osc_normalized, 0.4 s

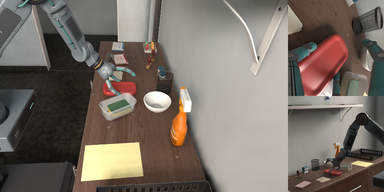R 599 245 50, 71 3 -71, 38 -85 35, 116, tips 0 -59 146, 64 37 147, -56 33 146. Camera 597 -636 657, 10 78 -61, 99 -9 6

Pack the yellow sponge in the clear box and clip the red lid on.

[0.000, -0.043, 0.362, -0.018, -0.013, 0.035, -0.43, 0.000, 0.000, 0.000, 0.000, 0.000, 0.000, 0.000, 0.000, 0.000]
